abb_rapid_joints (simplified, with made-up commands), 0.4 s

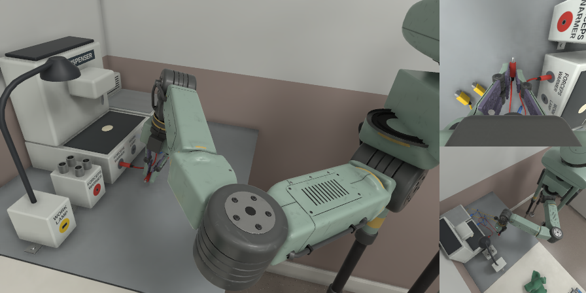R joints -45 96 80 115 95 90 27, 718 -111 50, 28 -4 -96, 95 -14 28, 10. Torso joints 579. Base. Camera 528 458 503, 3 -85 -53, -99 -8 8
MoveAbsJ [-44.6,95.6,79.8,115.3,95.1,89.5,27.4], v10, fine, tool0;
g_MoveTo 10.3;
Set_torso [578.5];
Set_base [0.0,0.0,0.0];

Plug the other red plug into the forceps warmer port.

MoveAbsJ [-54.8,98.2,80.7,126.0,108.1,78.2,57.4], v150, fine, tool0;
g_MoveTo 0.0;
Set_base [0.1,0.0,0.0];
